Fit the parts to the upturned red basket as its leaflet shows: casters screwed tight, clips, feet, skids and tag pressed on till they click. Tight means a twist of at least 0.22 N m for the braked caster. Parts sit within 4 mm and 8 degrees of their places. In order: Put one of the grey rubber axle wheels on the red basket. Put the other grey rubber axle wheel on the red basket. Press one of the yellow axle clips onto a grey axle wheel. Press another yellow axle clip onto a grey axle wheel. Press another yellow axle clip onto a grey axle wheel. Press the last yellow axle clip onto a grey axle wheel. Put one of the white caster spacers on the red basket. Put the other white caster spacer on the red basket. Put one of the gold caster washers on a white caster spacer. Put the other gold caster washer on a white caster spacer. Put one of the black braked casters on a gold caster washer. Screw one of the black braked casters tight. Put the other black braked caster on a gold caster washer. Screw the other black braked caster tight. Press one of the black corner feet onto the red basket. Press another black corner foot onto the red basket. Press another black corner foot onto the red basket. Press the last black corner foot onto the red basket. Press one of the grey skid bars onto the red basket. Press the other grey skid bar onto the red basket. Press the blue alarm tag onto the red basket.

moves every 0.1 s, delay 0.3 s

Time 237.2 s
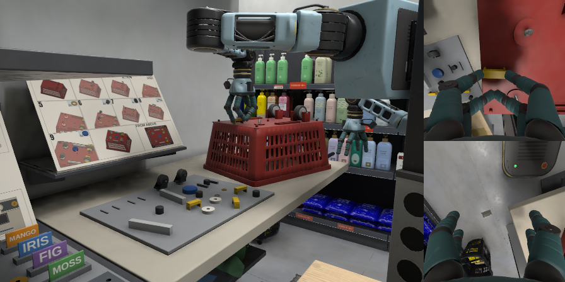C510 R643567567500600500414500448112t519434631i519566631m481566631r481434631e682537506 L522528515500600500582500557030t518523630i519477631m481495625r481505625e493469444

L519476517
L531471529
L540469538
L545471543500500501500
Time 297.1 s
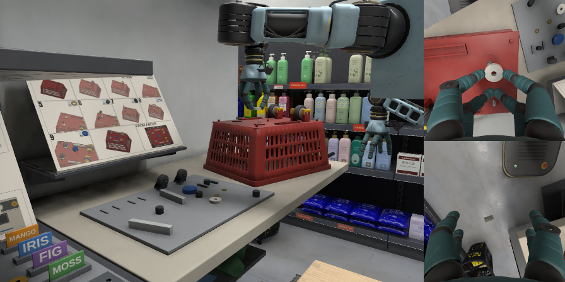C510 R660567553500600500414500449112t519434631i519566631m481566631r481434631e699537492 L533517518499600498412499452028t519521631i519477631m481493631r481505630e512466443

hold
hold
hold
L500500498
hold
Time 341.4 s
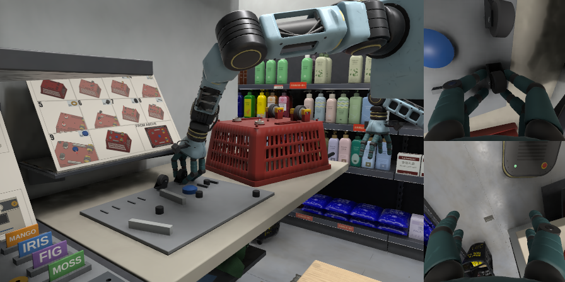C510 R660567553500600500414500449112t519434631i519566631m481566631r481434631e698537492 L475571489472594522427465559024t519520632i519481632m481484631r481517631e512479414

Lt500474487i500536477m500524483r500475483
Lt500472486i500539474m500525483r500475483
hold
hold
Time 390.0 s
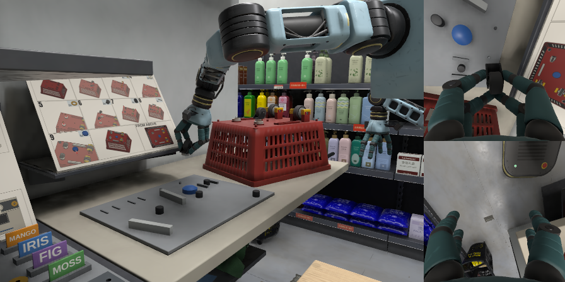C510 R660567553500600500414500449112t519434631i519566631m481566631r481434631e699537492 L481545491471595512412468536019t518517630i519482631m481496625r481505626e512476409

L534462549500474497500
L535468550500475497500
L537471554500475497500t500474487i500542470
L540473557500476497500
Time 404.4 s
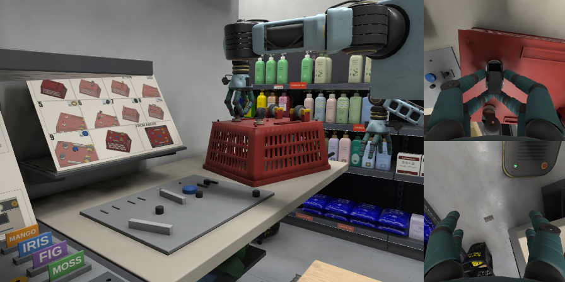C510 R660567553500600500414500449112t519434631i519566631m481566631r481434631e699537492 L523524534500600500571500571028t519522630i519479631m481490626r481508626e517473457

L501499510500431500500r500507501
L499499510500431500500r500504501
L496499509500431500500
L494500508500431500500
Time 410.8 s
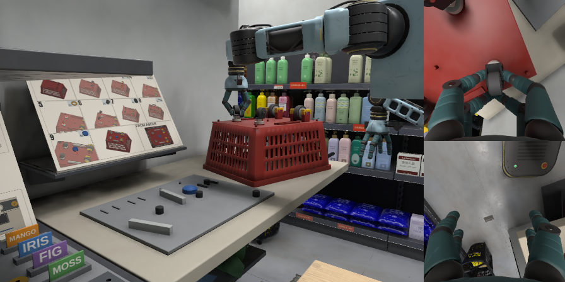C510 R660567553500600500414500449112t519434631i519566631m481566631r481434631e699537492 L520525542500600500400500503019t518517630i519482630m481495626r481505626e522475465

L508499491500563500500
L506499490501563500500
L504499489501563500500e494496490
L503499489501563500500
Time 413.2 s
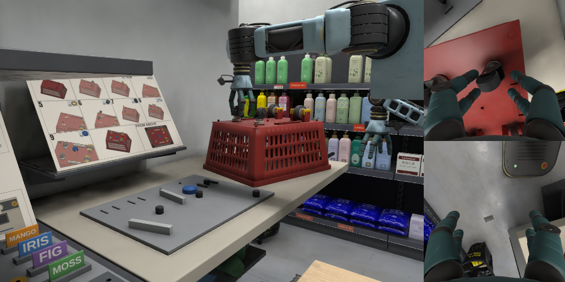C510 R660567553500600500414500449112t519434631i519566631m481566631r481434631e699537492 L524525539500600500458500591051t518534631i519466631m481467631r481533631e520475462

L490499502500432500500e502496503
L490499500500433500500t501494500i500505500m500506500r500494500e502498502
Re500498501 L490499498500438500500t501488500i500512500m500512500r500488500e500499501
L492500497500448500500t500488500
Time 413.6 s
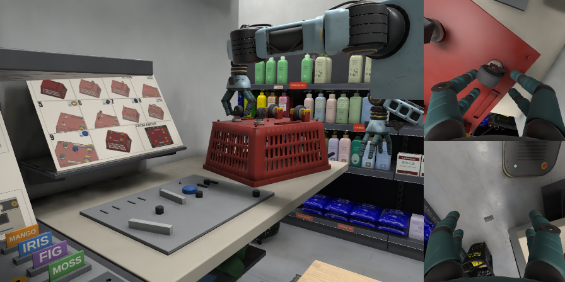C510 R660567553500600500414500449112t519434631i519566631m481566631r481434631e699537492 L521525542500600500405500530051t518534631i519466631m481467631r481534631e521475465

L495501497500468500500t500488500i500511500m500511500r500488500
Lt500489500i500511500m500511500r500488500
L500499499500496500500t500495500i500510500m500509500r500490500
Lt500501499i500499500m500504500r500495500
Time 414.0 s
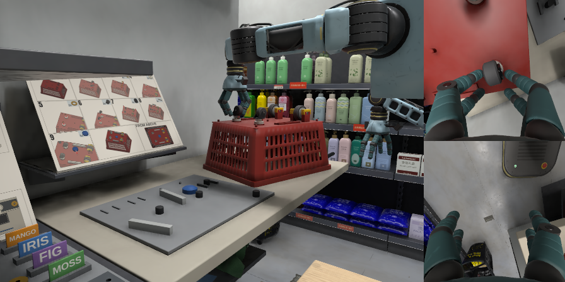C510 R660567553500600500414500449112t519434631i519566631m481566631r481434631e699537492 L518525541500600500408500460031t519523631i519476631m481476631r481524631e521474465

L503499500500510501500t500497499i500502499r500499500
L505499500500524501500t500485494i500518492m500515493r500485493
L507499500501541500500t500474489i500534483m500530483r500470483
L510499500500553500500t500468482i500543472m500537473r500463473
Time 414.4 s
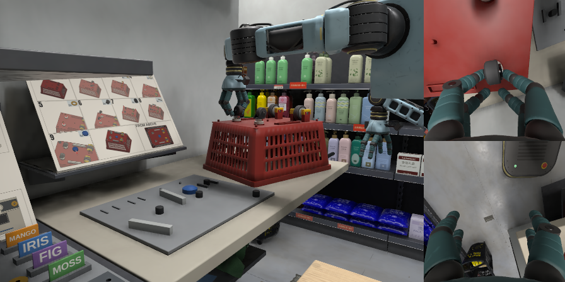C510 R660567553500600500414500449112t519434631i519566631m481566631r481434631e699537492 L518525541500600500411500454024t519520631i519480632m481485631r481515631e521475465

L511499499500560500500t500469483m500528479r500472479
L512499497500563500500r500472479
L511499495500564500500
L510499493500564500500
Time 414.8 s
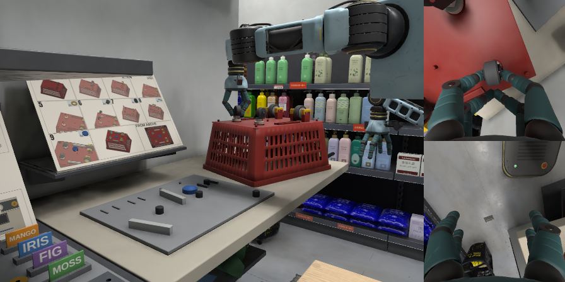C510 R660567553500600500414500449112t519434631i519566631m481566631r481434631e699537492 L520525542500600500400500502019t519517631i519481631m481495626r481505627e521474465

L509499491500563500500
L507499490500563500500
L505499489500563500500
L504499488500564500500
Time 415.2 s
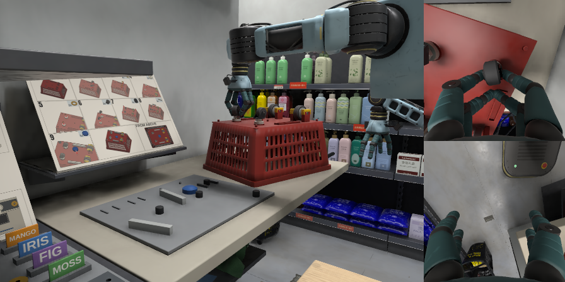C510 R660567553500600500414500449112t519434631i519566631m481566631r481434631e699537492 L523525541500600500430500572019t519517631i519481631m481495626r481505627e521474464

L501499488500564500500
L499499488500564500500
L497499489500563500500
L495499490500561500500
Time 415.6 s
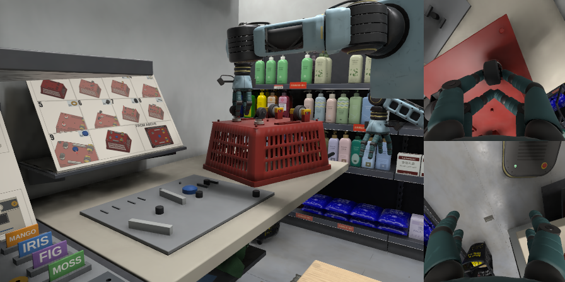C510 R660567553500600500414500449112t519434631i519566631m481566631r481434631e699537492 L525525537500600500500500600019t519517631i519481631m481495626r481505627e519474461

L495499492500554500500
L495499494500543500500t500477489i500534481m500522485r500478485
L497499496t500492497i500513496m500508496r500492496
L500499498500504500500t500501500i500499500m500499500r500501500
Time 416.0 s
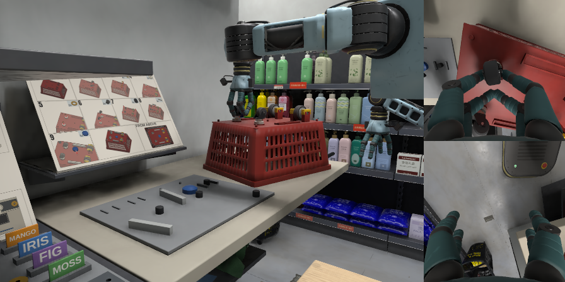C510 R660567553500600500414500449112t519434631i519566631m481566631r481434631e699537492 L523525534500600500569500572019t519517630i519481631m481495626r481505627e517474458

L503499500500483500500t500503500i500497500m500497500r500503500
L505499502500465500500t500504500i500495500m500495500r500505500
L506499505500450500500t500517500i500483500m500479503r500522503
L506499508500439500500t500517500i500485500m500477504r500523504
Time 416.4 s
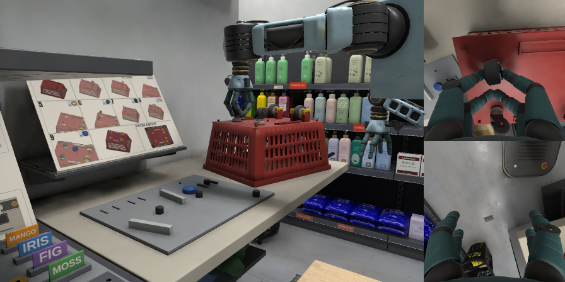C510 R660567553500600500414500449112t519434631i519566631m481566631r481434631e699537492 L523525533500600500585500553023t519519631i519480631m481493627r481506627e517474457

L505500509500434500500t500511500i500490500m500479503r500521503e506499512
L503500510500432500500i500497500e506498511
L501500510500431500500t500499500m500493500r500507500
L499499510500431500500
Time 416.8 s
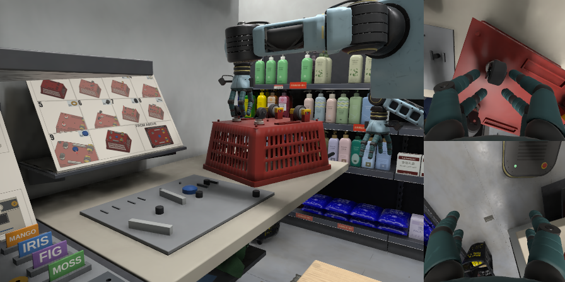C510 R660567553500600500414500449112t519434631i519566631m481566631r481434631e699537492 L524525535500600500539500592051t519534631i519467631m481476630r481524630e518475459

L496499509500431500500
L494499508500432501500m500499501
L492499506500432501500
L491499504500431501500
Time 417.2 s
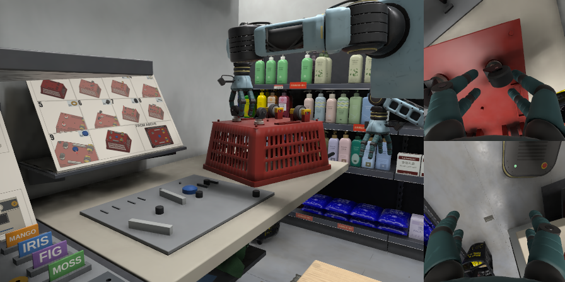C510 R660567553500600500414500449112t519434631i519566631m481566631r481434631e699537492 L524525539500600499458501591053t519534631i519466631m481467630r481533631e520474462

L490499502501431500500
L490500500501432500500t500494500i500506500m500506500r500494501
L491500498500439500500t500488500i500512500m500512500r500488501
L493500497500449500500t500488500i500512500m500512500
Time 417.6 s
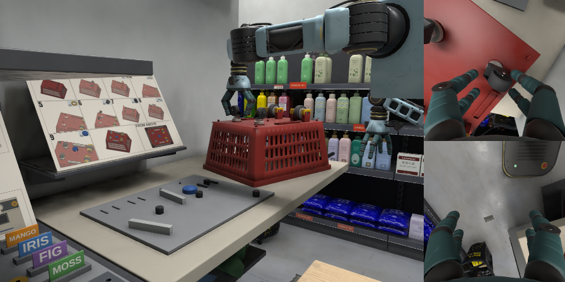C510 R660567553500600500414500449112t519434631i519566631m481566631r481434631e699537492 L521525542500600499404500530053t519534631i519466631m481466631r481534631e521474465

L496499497500467500500t500488500i500512500m500513500r500488500
L498499498t500488500i500513500m500512500r500488500
L500499499500495500500t500496499i500506498m500507498r500493498
Lt500489495i500517492m500517492r500482492
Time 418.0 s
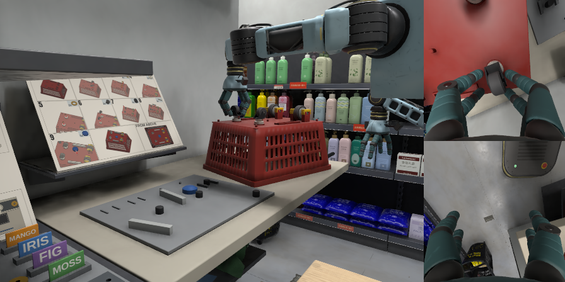C510 R660567553500600500414500449112t519434631i519566631m481566631r481434631e699537492 L518525541500600500408500460032t519523631i519476631m481476631r481524631e521475465

L501500499t500480490i500531483m500527484r500472484
Lt500474486i500537477m500532479r500468479
Lm500523484r500477484
L502498499500507500500t500472486i500539476m500525483r500475483
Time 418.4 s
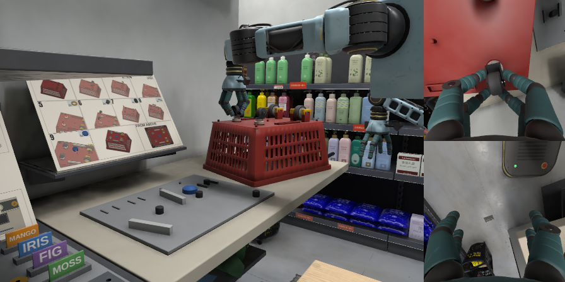C510 R660567553500600500414500449112t519434631i519566631m481566631r481434631e699537492 L518525541500600500412500453022t519519631i519482630m481490628r481510628e521475465

L504498500500518500500
L507498501500533500500i500539475
L509498500500548500500
L511498499500558501500t499472486i500540474m500526482r500474481
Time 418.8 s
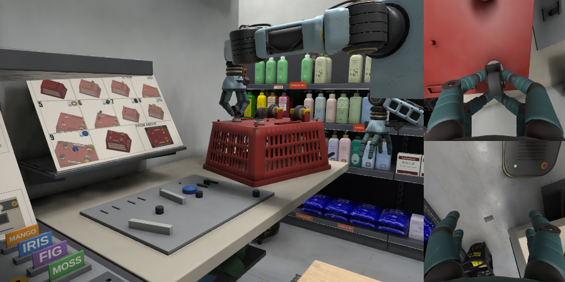C510 R660567553500600500414500449112t519434631i519566631m481566631r481434631e699537492 L518525541500600500410500457019t519518630i519482630m481495625r481505626e521475465

L511498498500562501500
L511498496500563500500
L510498494500563500500m500526481
L509498492500563500500
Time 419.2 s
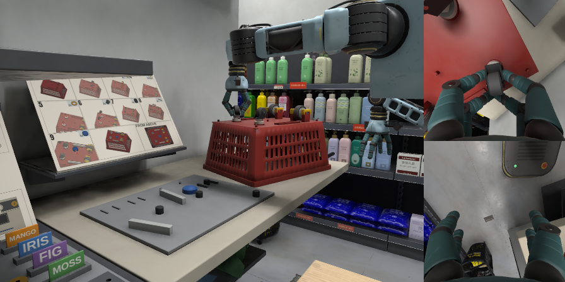C510 R660567553500600500414500449112t519434631i519566631m481566631r481434631e699537492 L521525542500600500401500513019t519518630i519482630m481495626r481505626e521475465

L508498491500563500500
L506499490500563500500
L505499489500564500500
L503499488500564500500
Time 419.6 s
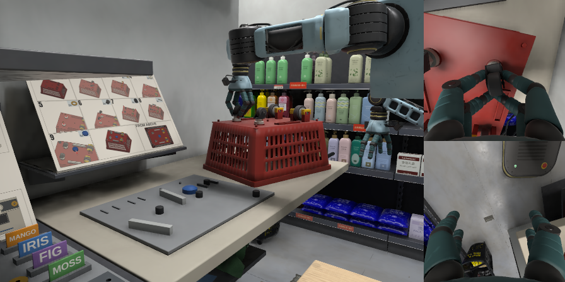C510 R660567553500600500414500449112t519434631i519566631m481566631r481434631e699537492 L524525540500600500438500578019t518518630i519482630m481495626r481505626e521475463

L501498488500564500500
L498498489500563500500
L497499490500563500500
L496499491500558500500
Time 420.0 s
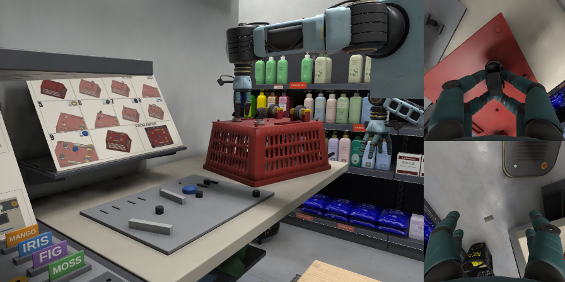C510 R660567553500600500414500449112t519434631i519566631m481566631r481434631e699537492 L525525537500600500510500599019t518518630i519482630m481495626r481505626e519475461

L495499493500549500500
L497498495500533500500t500485494i500523490m500514492r500486492
L499498497500515500500t500501500i500501500m500499500r500501500
L502498499500494500500t500502500i500498500m500498500r500502500
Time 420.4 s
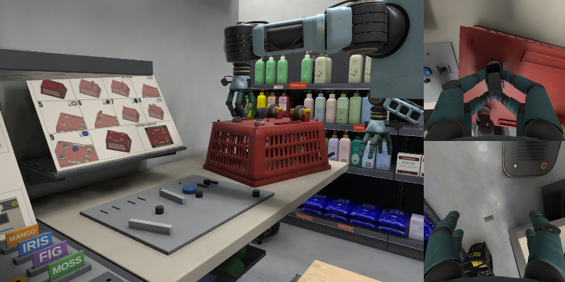C510 R660567553500600500414500449112t519434631i519566631m481566631r481434631e699537492 L523525534500600500574500567019t518517630i519482630m481495626r481505626e517474457

L504499501501474500500t500504500i500496500m500496500r500504500
L506499504501457500500t500510500i500490500m500486502r500515502e502498505
Re499501501 L506500507500444500500t500517500i500484500m500478504r500522504
L505499509500436500500t500512501i500488500m500479504r500522504
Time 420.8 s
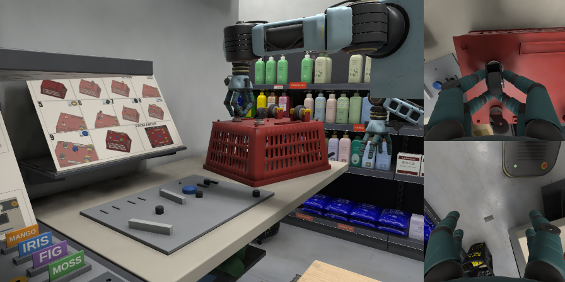C510 R660567553500600500414500449112t519434631i519566631m481566631r481434631e699537492 L523525533500600500583500556024t518520630i519480631m481493626r481507626e517474457

L504499510500432500500t500506501i500493500m500484503r500516503
L502500509500431500500m500491501
L500500509500431500500
L497499509500431500500m500497500r500503500
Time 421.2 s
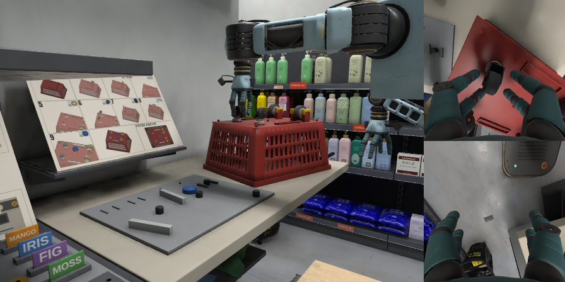C510 R660567553500600500414500449112t519434631i519566631m481566631r481434631e699537492 L524525536500600500530500595051t518534631i519467631m481473630r481527630e518473459

L495499508500431500500
L494499507500432500500
L492500505500432500500
L491500503500431501500
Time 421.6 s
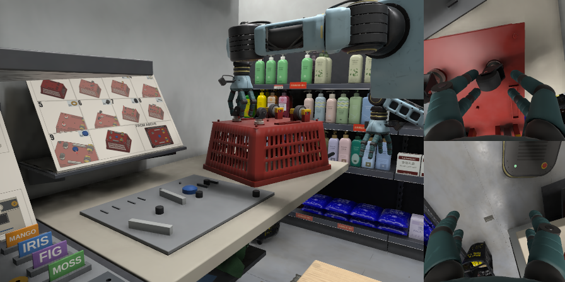C510 R660567553500600500414500449112t519434631i519566631m481566631r481434631e699537492 L524525539500600500449500586052t518534631i519466631m481467631r481533631e520474462

L490499501500431501500
L490499500500435500500t500488500i500512500m500512500r500488500
L491499498500443500500
L494499497500458500500t500488499i500512500m500512500r500488500
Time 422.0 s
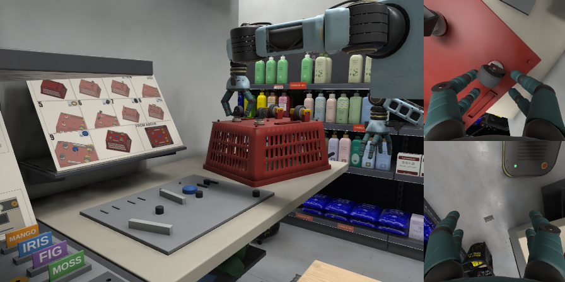C510 R660567553500600500414500449112t519434631i519566631m481566631r481434631e699537492 L521525542500600500402500519052t518534631i519466631m481466631r481534631e521474465

Lt500487500i500512500m500512500r500488500
Lt500496500i500503500m500503500r500496500
L500500499501497500500t500492497i500511496m500511496r500489496
L502500500501504500500t500483491i500526487m500524488r500475488
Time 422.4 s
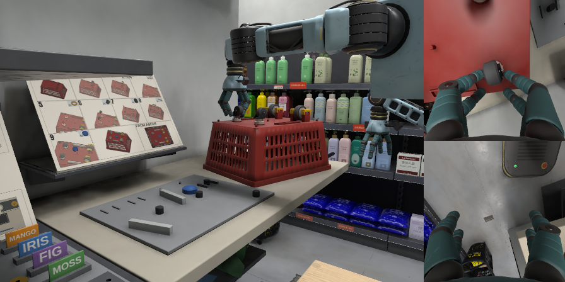C510 R660567553500600500414500449112t519434631i519566631m481566631r481434631e699537492 L518525541500600500410500457029t518522631i519477631m481478631r481523631e521474465

L504500500500516500500t501473485i500539476m500537477r500463477
L506499501500533500500t500475487i500536478m500528482r500472482
L509498501500548500500t500480491i500529485m500514492r500486491
L511498500500558500500t500478490i500533482m500517490r500482489
